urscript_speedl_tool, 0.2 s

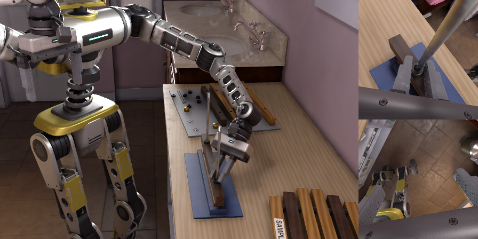R -268 340 820, 0 100 0, -62 0 -78, 110. L 114 678 964, -46 70 -54, -77 0 64, 19. Base. Camera 778, 0 46 89, 100 -1 0

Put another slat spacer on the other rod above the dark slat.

speedl(in_tool([0.000, 0.000, 0.000, 0.00, 0.00, 0.00]), a=5) # right
rq_move(0) # right
speedl(in_tool([0.002, -0.001, -0.001, 0.01, -0.01, 0.01]), a=5) # left
rq_move(225) # left
set_base([0.000, 0.000, 0.00])
